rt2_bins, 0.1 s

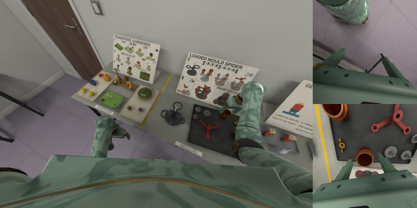R 453 -432 80, 0 1 -100, 0 100 1, 74. L 278 244 4, 0 0 -100, 0 100 0, 110. Base. Camera 107 3 660, 55 3 -83, 5 -100 0

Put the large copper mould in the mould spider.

0 128 128 128 128 128 128 83 128 128 128 128 128 128 0 128 128 128
